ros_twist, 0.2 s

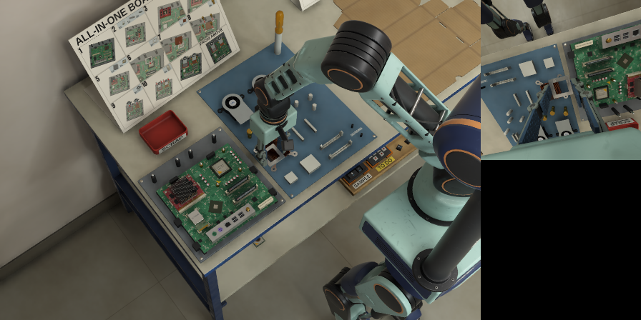R 400 164 89, -1 0 -100, 0 100 0, 47. Base. Camera -184 678 1521, 38 -27 -88, -61 -80 -2

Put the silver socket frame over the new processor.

twist: {linear: {x: 0.129, y: 0.197, z: 0.001}, angular: {x: 0.00, y: -0.01, z: 0.02}}
gripper: {position: 0.039}
cmd_vel: {linear: {x: 0.000, y: 0.000}, angular: {z: 0.00}}
